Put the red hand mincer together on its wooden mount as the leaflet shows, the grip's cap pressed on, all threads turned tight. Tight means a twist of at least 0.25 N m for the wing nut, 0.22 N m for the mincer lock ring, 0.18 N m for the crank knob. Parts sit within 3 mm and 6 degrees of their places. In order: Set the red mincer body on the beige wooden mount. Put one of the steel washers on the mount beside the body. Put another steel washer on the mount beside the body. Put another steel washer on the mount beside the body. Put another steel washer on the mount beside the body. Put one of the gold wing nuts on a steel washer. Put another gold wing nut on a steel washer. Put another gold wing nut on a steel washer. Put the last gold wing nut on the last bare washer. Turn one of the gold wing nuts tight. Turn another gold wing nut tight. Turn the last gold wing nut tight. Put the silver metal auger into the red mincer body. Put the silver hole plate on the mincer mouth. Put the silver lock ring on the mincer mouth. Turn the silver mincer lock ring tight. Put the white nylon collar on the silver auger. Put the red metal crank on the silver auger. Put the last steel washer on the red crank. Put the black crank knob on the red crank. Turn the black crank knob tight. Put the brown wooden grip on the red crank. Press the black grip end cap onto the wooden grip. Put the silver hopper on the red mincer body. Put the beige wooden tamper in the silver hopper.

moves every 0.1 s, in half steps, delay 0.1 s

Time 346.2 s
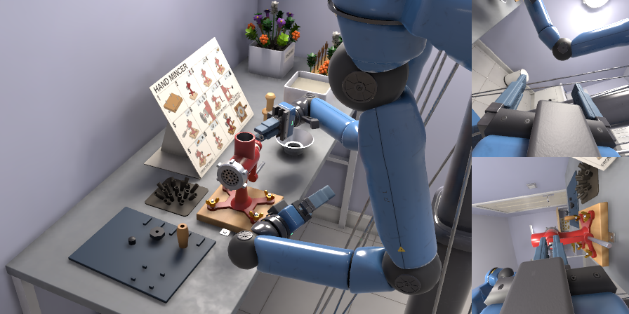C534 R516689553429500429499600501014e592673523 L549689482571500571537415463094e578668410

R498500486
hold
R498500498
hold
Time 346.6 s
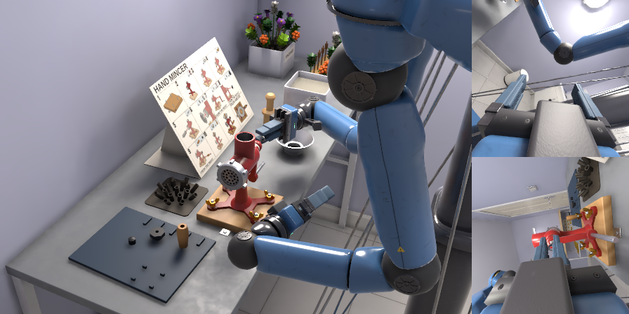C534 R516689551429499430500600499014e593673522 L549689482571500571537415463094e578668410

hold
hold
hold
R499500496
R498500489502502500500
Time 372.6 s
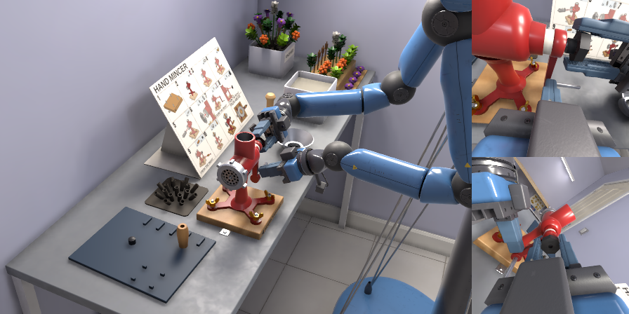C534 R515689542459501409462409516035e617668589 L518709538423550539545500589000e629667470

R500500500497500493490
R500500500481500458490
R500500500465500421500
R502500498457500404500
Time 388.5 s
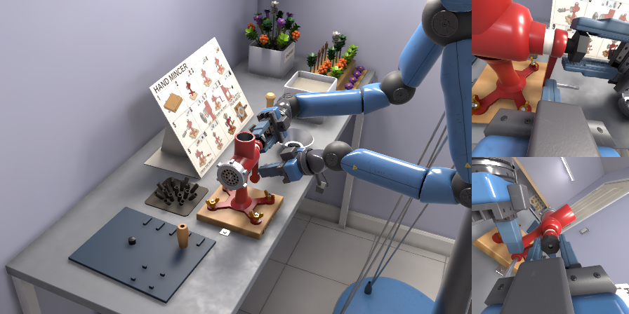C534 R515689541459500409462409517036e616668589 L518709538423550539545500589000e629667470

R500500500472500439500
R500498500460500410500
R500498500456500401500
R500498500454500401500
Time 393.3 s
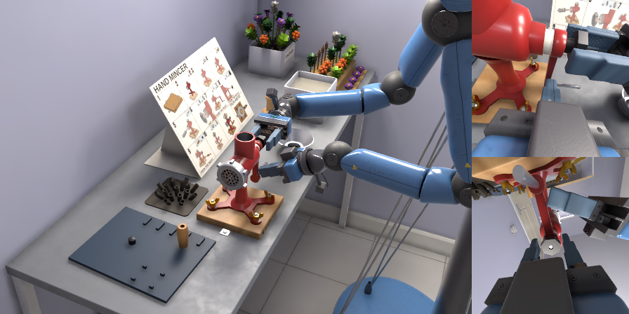C534 R515689541459500409590514459047e617668589 L518709538423550539545500589000e629667470

R500500500544498599500
R500500500544500599500
R500500500544500599500
R500500500544500599500
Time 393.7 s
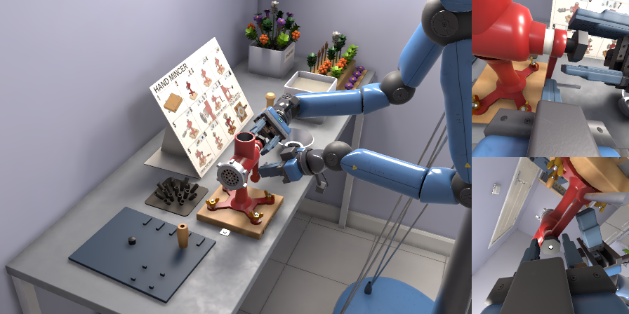C534 R515689541459500409559576474047e616668589 L518709538423550539545500589000e629667470

R500500500544500599500
R500500500544500599500
R500498500544500599500
R500498500544500599500
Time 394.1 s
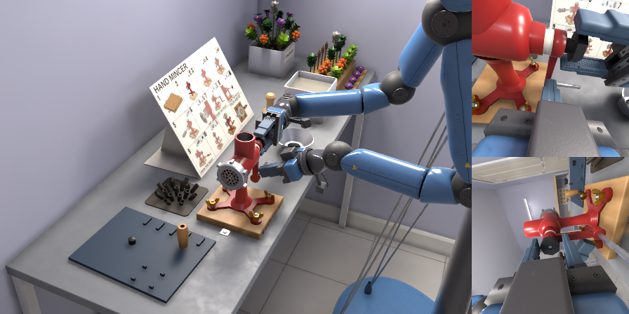C534 R515689541459500409488599505047e616668589 L518709538423550539545500589000e629667470

R500500500544500599500
R500500500544500599500
R500500500545500597500
R500500500545500597500
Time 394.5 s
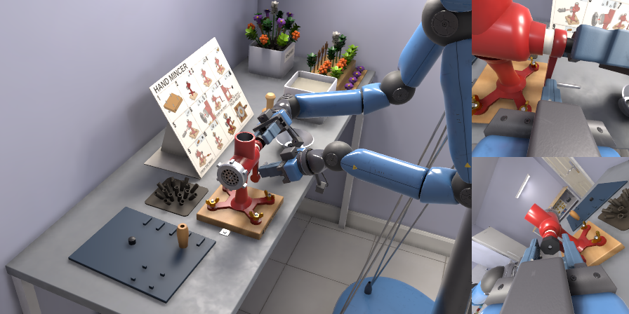C534 R515689541459500409421549536047e616668589 L518709538423550539545500589000e629667470

R500500500544500599500
R500500500544500599500
R502498500546500599500
R502498500546500599500
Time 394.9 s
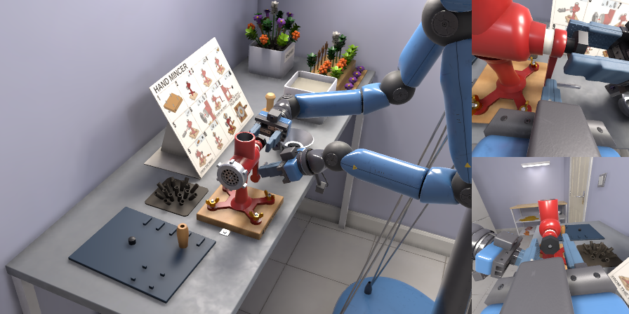C534 R515689541459500409411479540047e616668589 L518709538423550539545500589000e629667470

R500500500534500577500
R500500500516500535500
hold
R500500500500500500500
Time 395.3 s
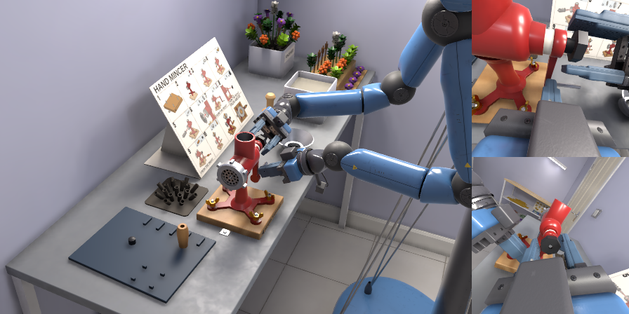C534 R515689541459501409430435531047e617668589 L518709538423550539545500589000e629667470

R500500500498500500460
R500500500500500500460
R500500500500500500460
hold
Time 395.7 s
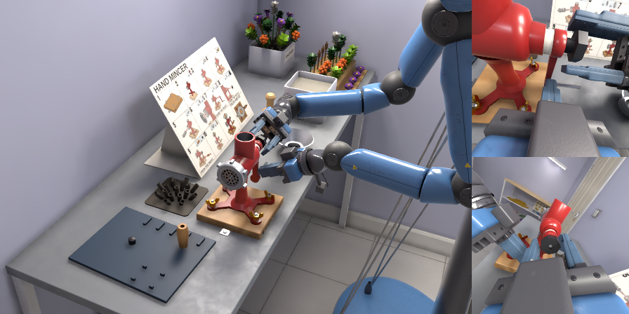C534 R515689541459500409430436531046e617668589 L518709538423550539545500589000e629667470

hold
R500498500500500500490
R500498500491500478490
R500498500473500441490
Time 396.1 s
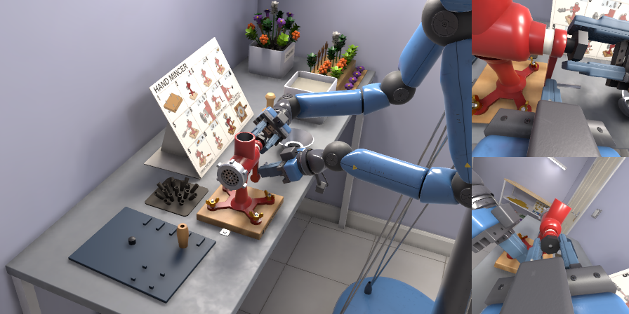C534 R515689541459501409426441533037e617668589 L518709538423550539545500589000e629667470

R500498500461500416500
R500498500458500410500
R500498500459500408500
R500498500457500408500
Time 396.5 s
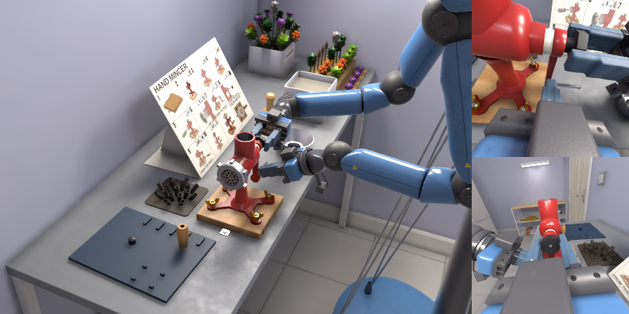C534 R515689541459501409409501541037e616668589 L518709538423550539545500589000e629667470

R500498500457500406500
R500498500459500406500
R500498500459502408500
R498500500459502408500
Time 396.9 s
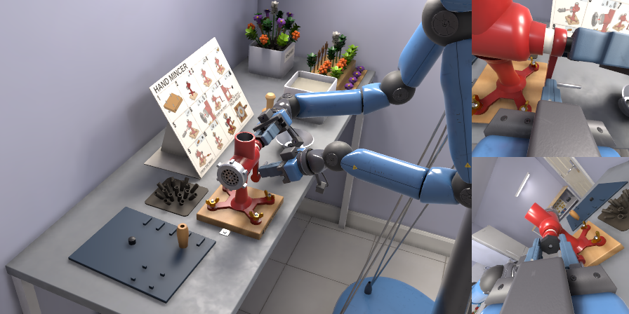C534 R515689541459501409436571529037e616668589 L518709538423550539545500589000e629667470

R498500500459500408500
R498500500459502406500
R498500500457502406500
R498500500457500406500
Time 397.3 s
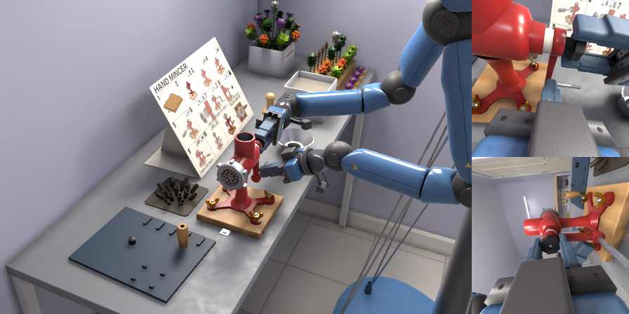C534 R515689541459500409509600496037e616668589 L519709538423550539545500589000e629667470

R498502500457500406500
R498502500459502406500
R498502500459502406500
R498502500457500406500
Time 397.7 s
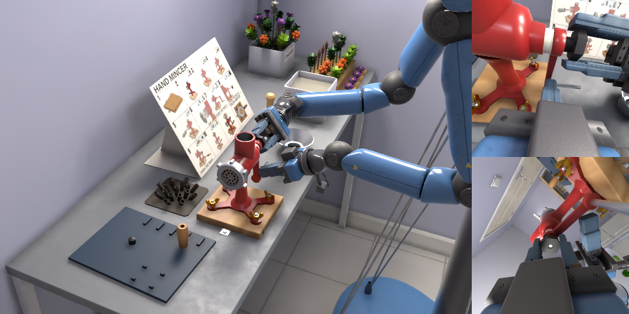C534 R515689541459500409564571471037e616668589 L519709538423550539545500589000e629667469

R498502500457500406500
R498502500457502404500
R500504498468502426500
R500504498484500465500
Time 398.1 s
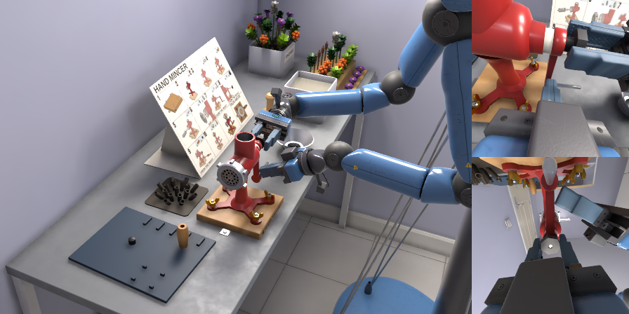C534 R515688541459500409591503459037e616668589 L519709538423550539545500589000e629667469

R500504498496500489500
hold
hold
R500504498489500478500
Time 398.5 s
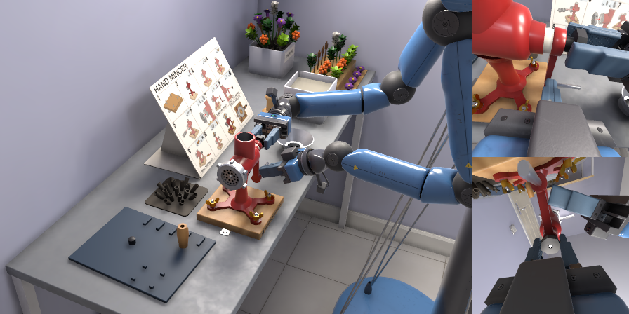C534 R515688541459500409591494459037e616668589 L519709538423550539545500589000e629667469

R500504498482500461500
R500502498487500469500
hold
hold
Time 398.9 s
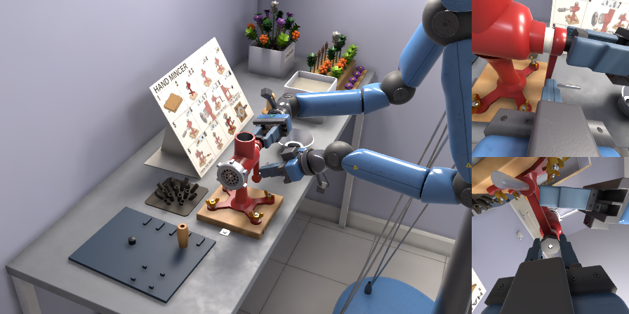C534 R515688541459500409588474460037e616668589 L519709537423550539545500589000e629667469

R500502498490500476500
R500502498483500459500
R500502498487500469500
hold
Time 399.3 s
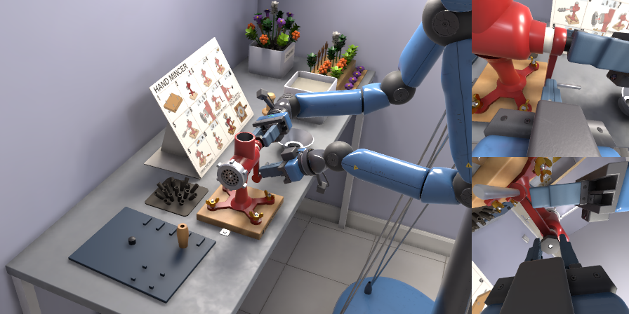C534 R515688541459500409582456463037e616668589 L519709537423550539545500589000e629667469

hold
R500502498490500476500
R500502498482500461500
R500502498487500469500
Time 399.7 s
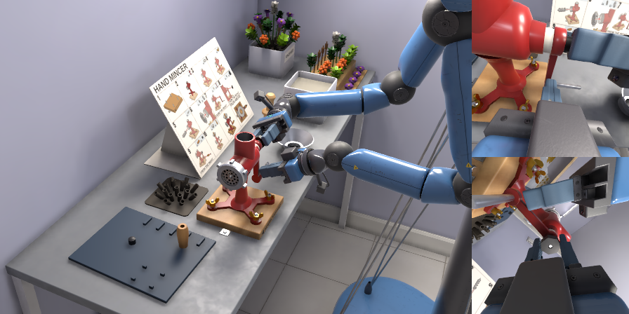C534 R515689541459500409575444466037e616668589 L519709537423550539545500589000e629667469

hold
hold
R500502498500498498510
hold
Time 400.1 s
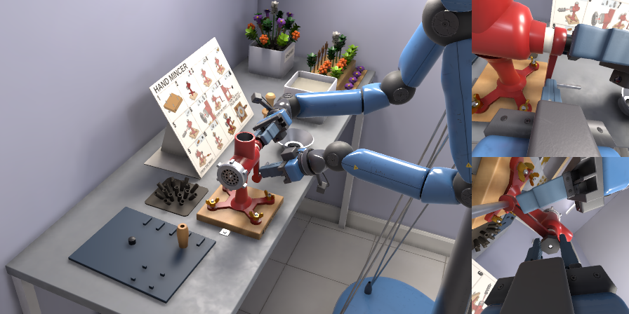C534 R515689541459500409570437468037e616668589 L519709537423550539545500589000e629667469

hold
hold
hold
hold
hold
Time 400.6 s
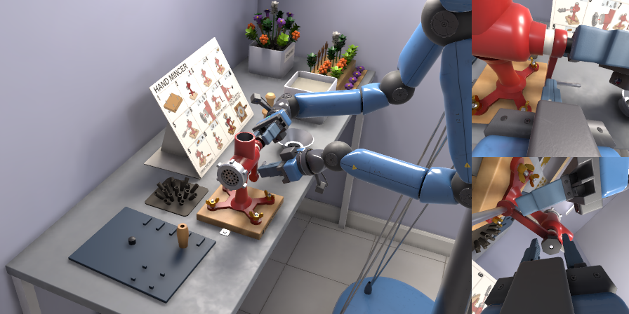C534 R515689541459501409570436468047e616668589 L518709538423550539545500589000e629667470

R506500513 L508492489
R512500526 L518484477
R518500536 L533470463
R520498538 L544456457
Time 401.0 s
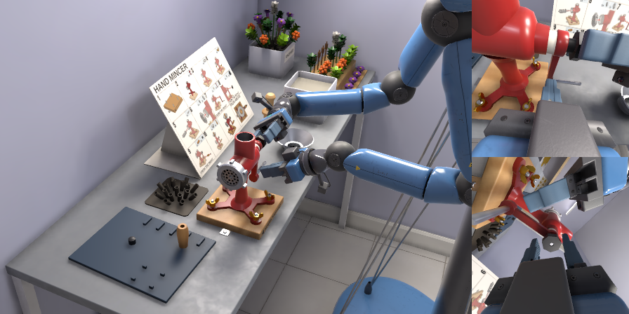C534 R516689544459501409570436468047e617669589 L520707535423550540545500589000e632666468

R516498527 L549444462
R506498515 L550436468500500500540
R501500506 L541432472498498500540
L521432471496494497540
